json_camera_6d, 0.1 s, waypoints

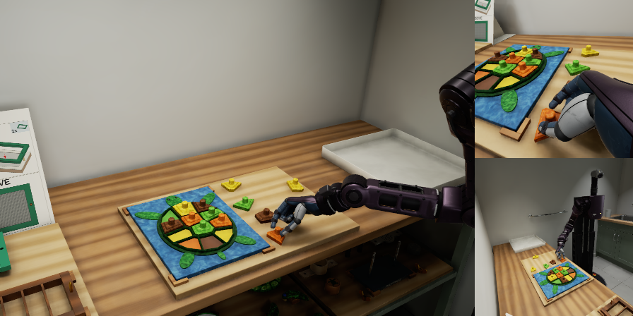R 101 170 1091, -62 78 -4, -55 -39 74, 12, tips 12 22 105, 13 57 105, 5 37 60, -8 34 54, -18 33 48. Base. Camera 679, 4 -89 -45
{"arm": {"position": [0.101, 0.170, 1.091], "rotation": [-0.562, -0.481, -0.673, -0.549, -0.392, 0.738], "gripper": 0.012, "thumb": [0.012, 0.022, 0.105], "index": [0.013, 0.057, 0.105], "middle": [0.005, 0.037, 0.060], "ring": [-0.008, 0.034, 0.054], "little": [-0.018, 0.033, 0.048]}, "base": [0.000, 0.000, 0.000]}

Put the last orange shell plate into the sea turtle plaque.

{"arm": {"position": [0.102, 0.163, 1.089], "rotation": [-0.562, -0.478, -0.676, -0.552, -0.393, 0.736], "gripper": 0.015, "thumb": [0.012, 0.020, 0.105], "index": [0.013, 0.058, 0.105], "middle": [0.005, 0.037, 0.061], "ring": [-0.008, 0.034, 0.055], "little": [-0.017, 0.033, 0.049]}, "base": [0.000, 0.000, -0.001]}
